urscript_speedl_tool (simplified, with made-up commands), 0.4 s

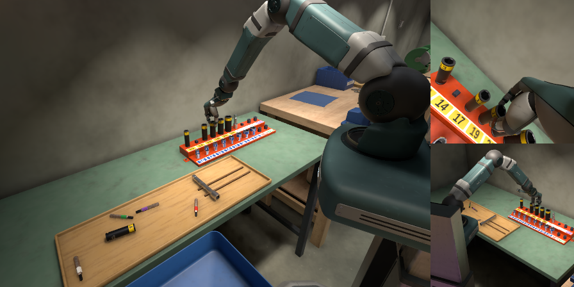R -25 445 988, 4 100 3, -60 0 80, 18, tips 15 23 125, 15 68 126, 7 45 63. Base. Camera 554, -1 49 87, 100 3 0

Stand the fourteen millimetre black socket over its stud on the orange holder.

speedl(in_tool([0.000, 0.000, 0.000, 0.00, 0.00, 0.00]), a=5)
rq_move(190)
set_thumb([0.000, -0.001, 0.000])
set_index([0.000, 0.005, -0.001])
set_middle([-0.003, -0.004, 0.022])
set_base([0.000, 0.000, 0.000])
